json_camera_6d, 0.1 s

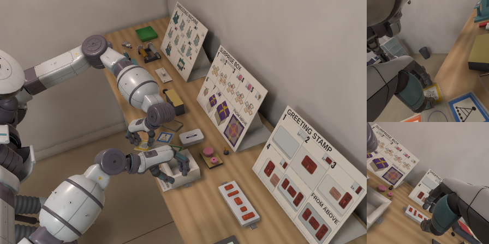R -20 173 1308, 53 61 59, 78 -62 -5, 29, tips 20 28 153, 34 76 155, 9 77 156. L -177 86 1705, 6 69 72, 95 18 -25, 34, tips 21 -30 153, 33 -83 155, 9 -86 155. Camera 2011, -12 -76 -64
{"right": {"position": [-0.020, 0.173, 1.308], "rotation": [-0.338, -0.491, 0.803, 0.779, -0.624, -0.053], "gripper": 0.029, "thumb": [0.020, 0.028, 0.153], "index": [0.034, 0.076, 0.155], "middle": [0.009, 0.077, 0.156]}, "left": {"position": [-0.177, 0.086, 1.705], "rotation": [0.307, -0.701, 0.643, 0.950, 0.182, -0.255], "gripper": 0.034, "thumb": [0.021, -0.030, 0.153], "index": [0.033, -0.083, 0.155], "middle": [0.009, -0.086, 0.155]}}

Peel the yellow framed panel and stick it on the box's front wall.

{"right": {"position": [-0.020, 0.173, 1.308], "rotation": [-0.339, -0.491, 0.803, 0.779, -0.624, -0.053], "gripper": 0.028, "thumb": [0.020, 0.028, 0.153], "index": [0.034, 0.077, 0.155], "middle": [0.010, 0.077, 0.156]}, "left": {"position": [-0.175, 0.087, 1.705], "rotation": [0.307, -0.701, 0.643, 0.950, 0.182, -0.255], "gripper": 0.018, "thumb": [0.021, -0.040, 0.153], "index": [0.034, -0.077, 0.155], "middle": [0.009, -0.078, 0.155]}}
